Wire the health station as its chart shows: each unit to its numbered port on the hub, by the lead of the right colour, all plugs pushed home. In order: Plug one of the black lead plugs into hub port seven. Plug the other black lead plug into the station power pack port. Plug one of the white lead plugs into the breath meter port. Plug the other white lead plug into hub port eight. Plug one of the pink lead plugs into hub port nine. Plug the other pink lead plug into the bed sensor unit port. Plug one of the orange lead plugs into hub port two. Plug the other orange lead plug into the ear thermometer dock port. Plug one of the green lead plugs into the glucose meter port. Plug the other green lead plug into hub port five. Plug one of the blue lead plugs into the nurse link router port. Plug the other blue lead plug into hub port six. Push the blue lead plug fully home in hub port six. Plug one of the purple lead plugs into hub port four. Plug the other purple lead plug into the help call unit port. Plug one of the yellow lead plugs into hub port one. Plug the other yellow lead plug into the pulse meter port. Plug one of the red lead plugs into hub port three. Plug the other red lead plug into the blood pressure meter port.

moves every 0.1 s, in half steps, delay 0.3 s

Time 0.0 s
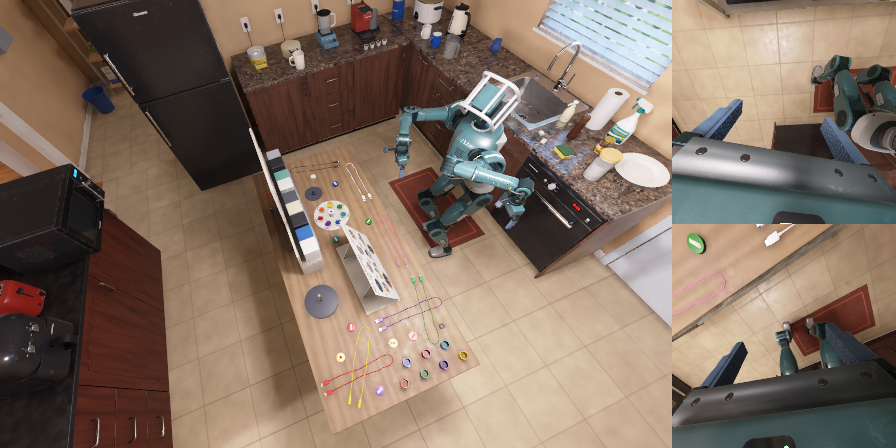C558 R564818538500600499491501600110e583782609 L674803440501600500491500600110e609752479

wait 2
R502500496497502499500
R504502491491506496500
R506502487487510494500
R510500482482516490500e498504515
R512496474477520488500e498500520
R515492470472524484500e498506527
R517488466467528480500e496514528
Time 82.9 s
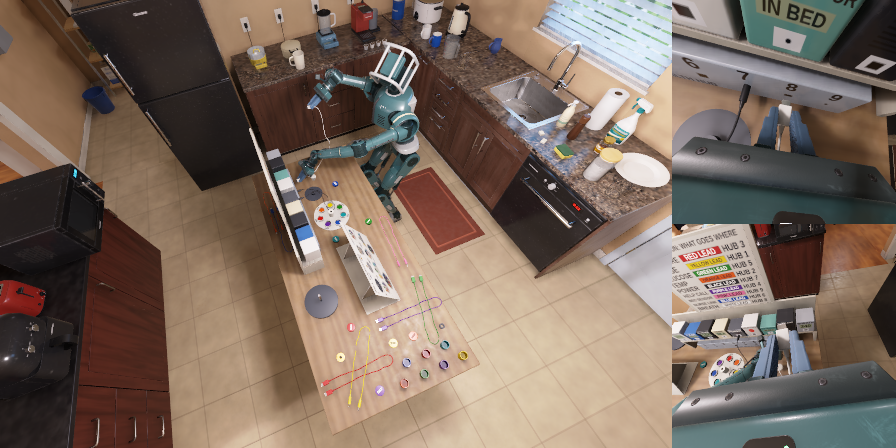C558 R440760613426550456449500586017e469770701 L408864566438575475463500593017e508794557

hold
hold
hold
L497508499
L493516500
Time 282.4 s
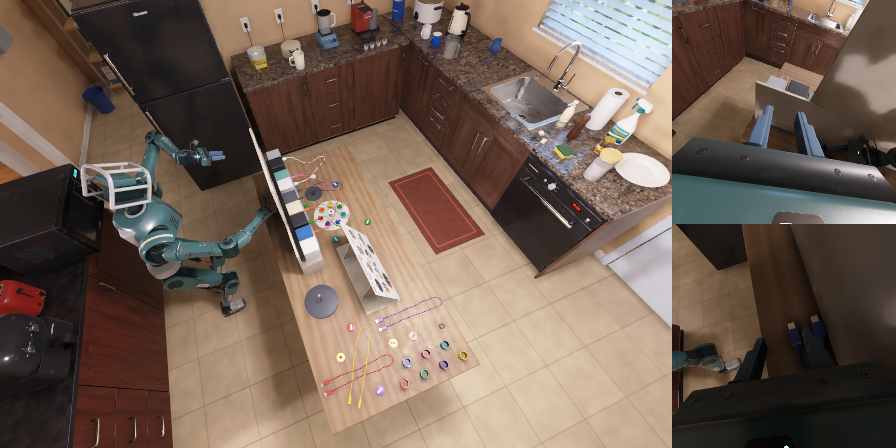C558 R363865512479574563595500532050e345803411 L313787553577542549554500416031e214770575

R501536509
R502526503
R501516502
R498512501
hold
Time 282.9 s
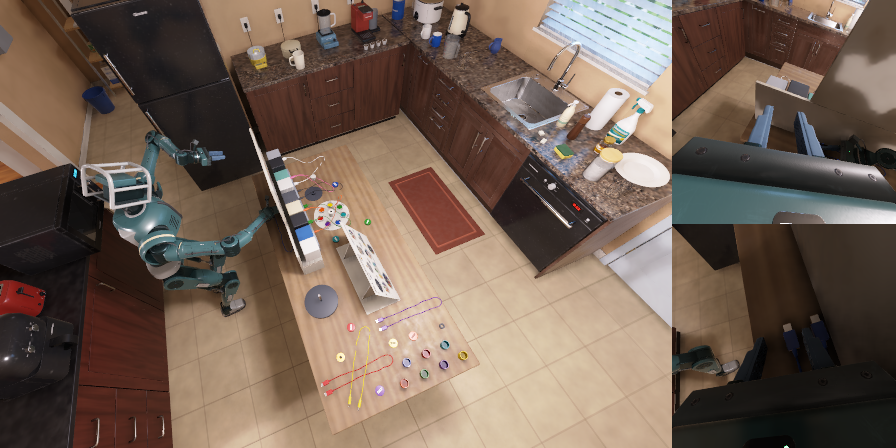C558 R363873515479574564595500531050e344809416 L313787553577542549554500416031e214770575

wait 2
R502502499
R502504499
R500506500
R500500500
hold
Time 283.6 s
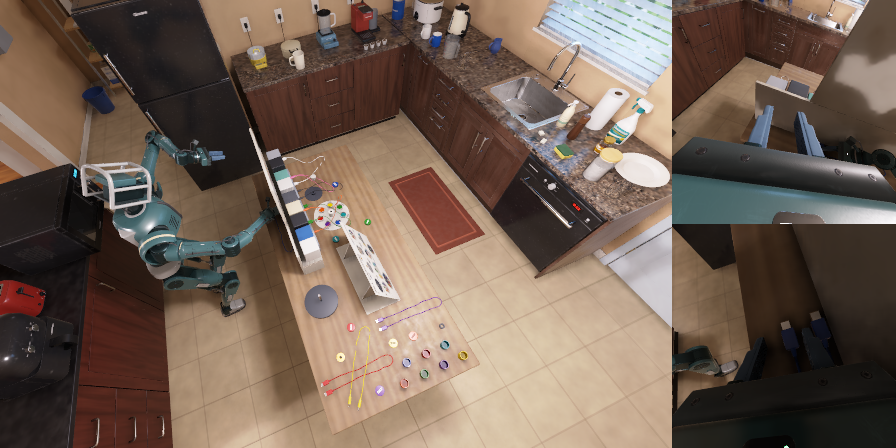C558 R363875515479574564595500531050e343810416 L313787553577542549554500416031e214770575

hold
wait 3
R500500500500500500460
R500500500499500498460
R500500500499500498460
R500500500500500500462
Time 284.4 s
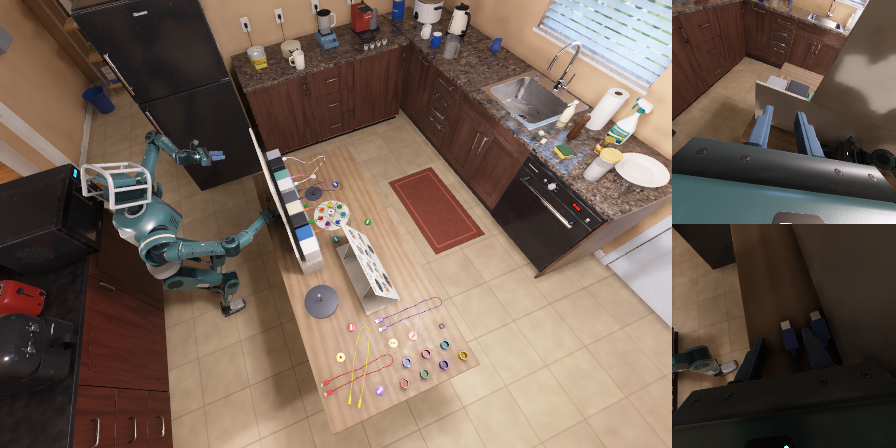C558 R363875515479574564595500531050e343810416 L313787553577542549554500416031e214770575

hold
hold
hold
hold
hold
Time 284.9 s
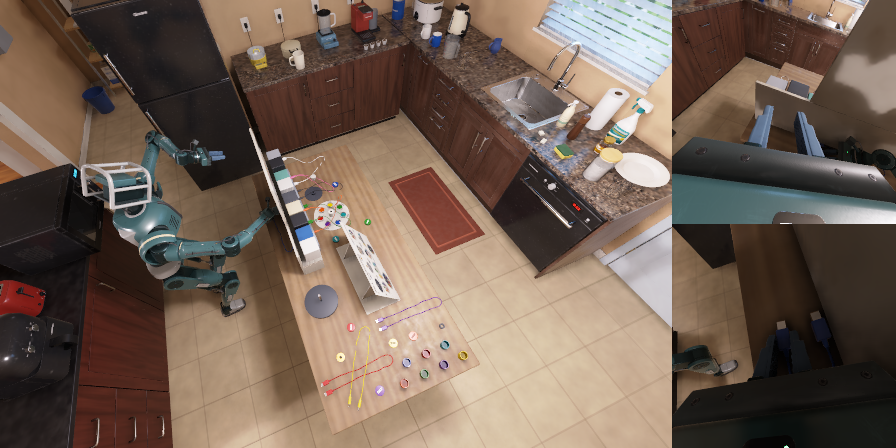C558 R363875515480575563595499531017e343810416 L313787553577542549554500416031e214770575

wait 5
R502484485
R504464467501500502500
R507440449
R507420438505500504500
R509408438512504504500e503458412
R513406445518508506500
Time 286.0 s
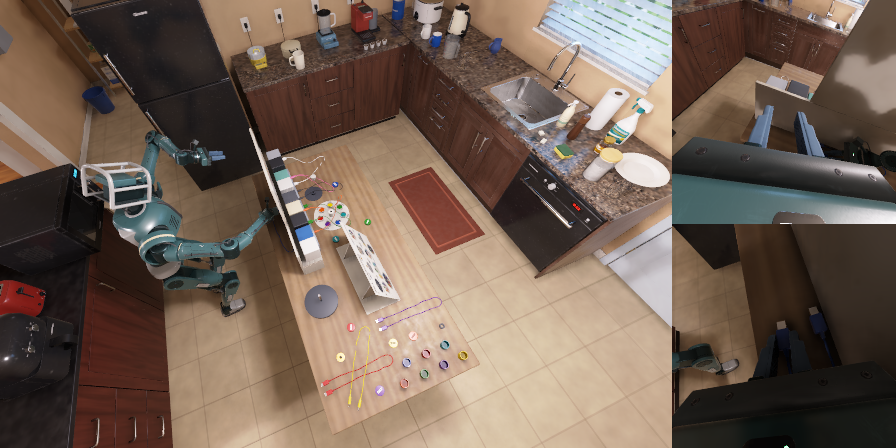C558 R364868509480574564595500531017e345806408 L313787553577542549553500416031e214770575

R516406448518510506500
R518408452519510505500
R518406452522510505500e483482429
R516406453522510505500e479480435
R516406453519510505500
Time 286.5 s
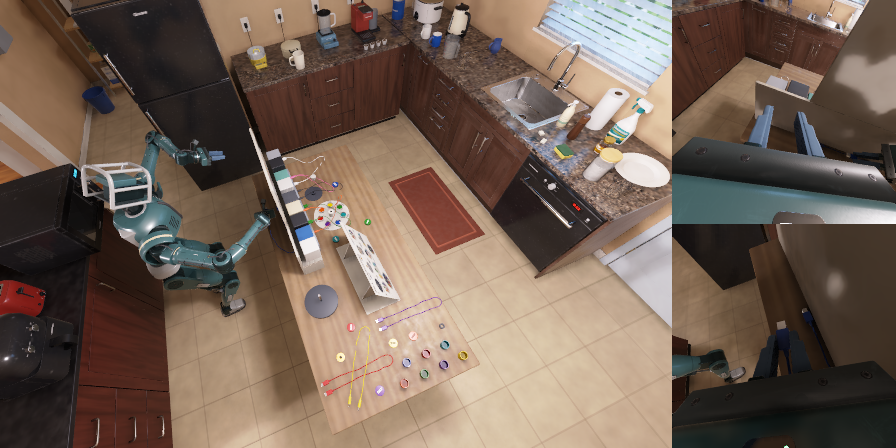C558 R368842493482563576597499523017e344798385 L313787553577542549553500416031e214770575

R518406452519510505500
R518408452521510504500
R517408455520510502500
R517408462517514501500e476482461 Le502500499
R516406469515518502500e480480468
